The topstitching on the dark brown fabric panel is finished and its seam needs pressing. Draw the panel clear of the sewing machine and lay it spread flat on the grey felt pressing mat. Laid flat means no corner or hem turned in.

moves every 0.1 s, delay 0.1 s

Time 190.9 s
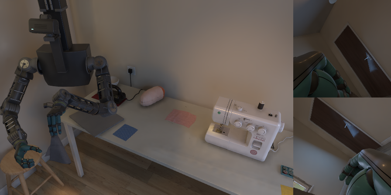C533 R365701422598500481481500402047t515516624i521578625m504578625r488579622e269708524 L397666426516570430484572568000t515458624i522449626m505452626r488453622e436705530

B518489554
B519486558
B520484562
B522481566
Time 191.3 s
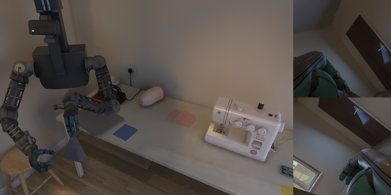C533 R388701417600500498498500400047t515516624i521578625m504578625r488579622e277708503 L419665427527569433474572564000t515458624i522449626m505452626r488453622e440705536

B523478569
B524475572
B525472575
B526468578
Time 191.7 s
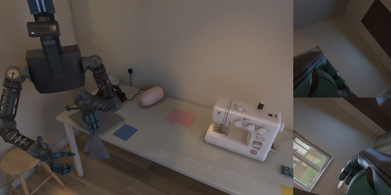C533 R414701416598500518518500402047t515516624i521578625m504578625r488579622e288708477 L443665432540569440461572558000t515458624i522449626m505453626r488453622e441705543

R500500500 B525464581
B524460583
B523457585
B521454586
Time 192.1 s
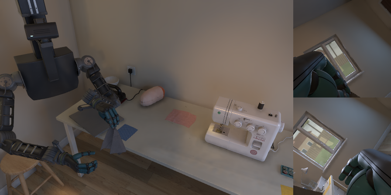C533 R440701421591500541541500409047t515516624i521578625m504578625r488579622e303708449 L464665443553570451449572547000t515458624i522449626m505453626r488453622e435705551

B519451588
B516448589
B513446590
B510445590
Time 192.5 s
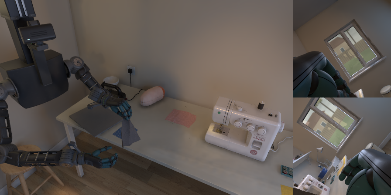C533 R460701433578500563563500422047t515516624i521578625m504578625r488579622e320708425 L478665460564569467438572532000t515458624i522449626m505453626r488453622e422705557

B506444590
B502444590
B499445589
B495446588
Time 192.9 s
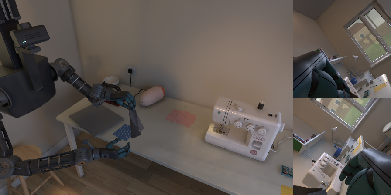C533 R470701448561500579579500439047t515516624i521578625m504578625r488579622e333708411 L481665479570569482433572517000t516458625i522449626m505453625r488453622e407705561

B492447588
B489450587
B486453585
B484456582
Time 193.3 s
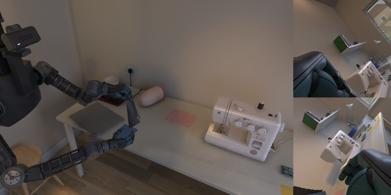C533 R471701473536500593593500464047t515516624i521578625m504578625r488579622e352708398 L473665506572569503431572497000t516458624i522449626m505453625r488453622e375705563

B482460580
B481464578
B481467576
B481470573
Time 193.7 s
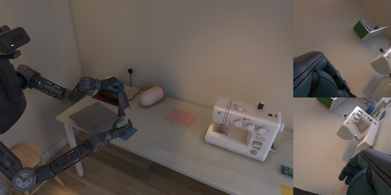C533 R463701497514500599599500486047t515516624i521578625m504578625r488579622e364708397 L457666530569570519433572481000t516458624i522448626m505454625r488453622e349705563

B481474569
B481478565
B482481562
B483483558
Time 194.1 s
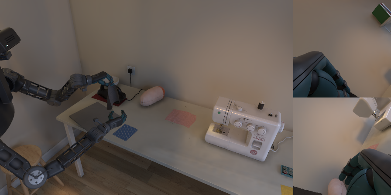C533 R450701519494500600600500506047t515516624i521578625m504578625r488579622e372708401 L438665549564570533438572468000t516458624i522448626m505454625r488453622e325705561

B485486554
B486488550
B487490545
B489492541
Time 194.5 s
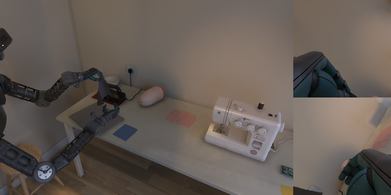C533 R436701536479500598598500521047t515516624i521578625m504578625r488579622e377708407 L419665564558569542444572459000t516458624i522448626m505454625r488453622e307705558

B491494536
B492495531
B493496526
B495497521
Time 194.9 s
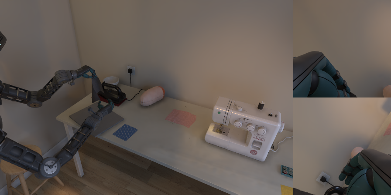C533 R425701547469500595595500531047t515516624i521578625m504578625r488579622e380708413 L406665574554569548448572454000t516458624i522448626m505454625r488453622e296705557

B496498516
B497499510
B499499505
hold
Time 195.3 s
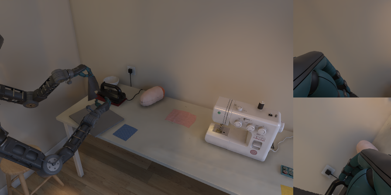C533 R420701551465500594594500535047t515516624i521578625m504578625r488579622e381708415 L400665577551570550450572451000t516458624i522448626m505454625r488453622e292705556

hold
hold
hold
hold
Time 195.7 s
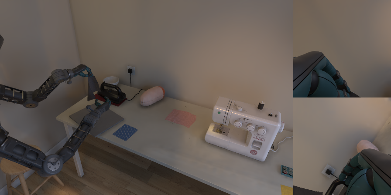C533 R421701551465500594594500535047t515516624i521578625m504578625r488579622e381708415 L400665577551570550450572451000t516458624i522448626m505454625r488453622e292705556

hold
hold
hold
hold
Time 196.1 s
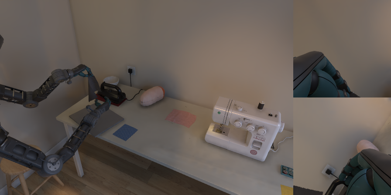C533 R421701551465500594594500535047t515516624i521578625m504578625r488579622e381708415 L400665577551570550450572451000t516458624i522448626m505454625r488453622e292705556

hold
hold
hold
hold
